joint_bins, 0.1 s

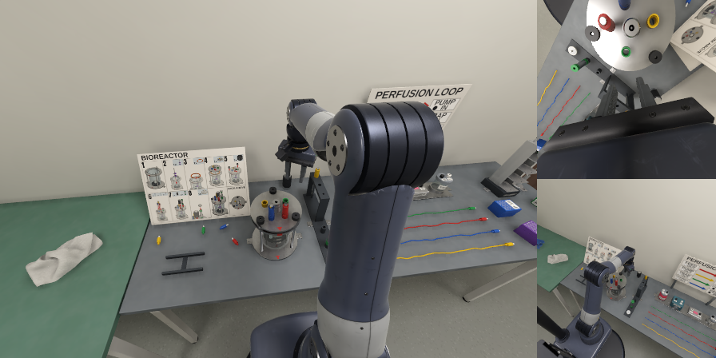R joints 0 28 77 0 76 29, 522 -1 286, -1 0 -100, 49 87 0, 36. Torso joints 533. Base. Head -7 44. Camera 23 144 763, 72 -8 -69, -11 -99 0

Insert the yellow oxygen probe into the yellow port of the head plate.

134 137 117 129 128 107 84 128 128 128 128 128 128
